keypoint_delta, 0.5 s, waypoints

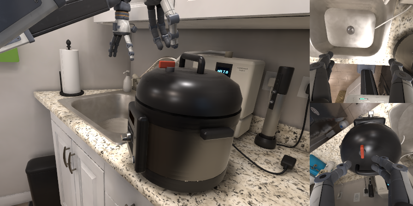R 32 -4 472, 32 95 5, -30 6 95, 47, tips 0 -32 146, 12 32 147, -12 32 147. L -146 67 857, 0 100 0, 70 0 -71, 126, tips 0 75 145, 12 -74 147, -12 -74 147. Camera 1286, 2 31 95, 100 -7 0

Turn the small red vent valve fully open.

R509522498475508519485502487t500510500i500491500m500491500 L500500500
